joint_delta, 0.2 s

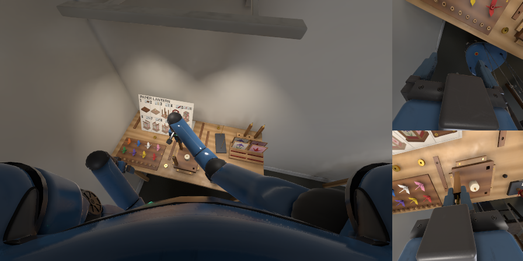R joints -38 30 69 0 -99 50, 503 109 172, 0 0 -100, -22 -97 0, 17. L joints 40 -13 132 0 -112 -40, 292 396 216, 9 8 -99, 0 -100 -8, 94. Torso joints 801. Base. Camera 100 0 927, 54 0 -84, 0 -100 0

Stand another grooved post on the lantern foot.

R500500496500504500511 L500501499500500500500 B500500500
